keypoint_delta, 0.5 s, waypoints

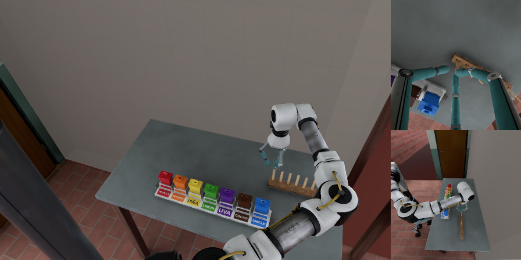R 261 981 753, 0 100 0, 92 0 -39, 9, tips 0 -22 200, 5 3 199, -5 3 199. Base. Camera 1131, -6 70 71, 100 8 0

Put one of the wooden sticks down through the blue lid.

R448413384488498505497500503t500500500i488500496m512499496 B500500500
